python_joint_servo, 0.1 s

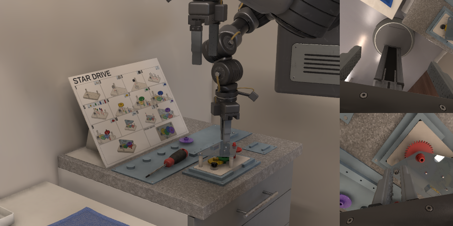R joints 73 51 -110 121 -66 -26 121, 359 -323 71, 0 0 -100, -58 82 0, 13. L joints 119 5 -86 133 -74 24 -137, 315 38 394, 0 0 -100, 0 -100 0, 110. Torso joints 925. Camera -27 1119 593, 35 -89 -29, -93 -37 0
right.servo_j([1.278, 0.883, -1.928, 2.106, -1.145, -0.452, 2.113])
right.gripper.move(0.013)
left.servo_j([2.071, 0.084, -1.506, 2.325, -1.285, 0.427, -2.391])
left.gripper.move(0.110)
torso.move(0.925)

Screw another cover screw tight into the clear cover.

right.servo_j([1.309, 0.877, -1.974, 2.110, -1.116, -0.448, 1.568])
left.servo_j([2.072, 0.085, -1.504, 2.325, -1.285, 0.430, -2.392])
torso.move(0.924)
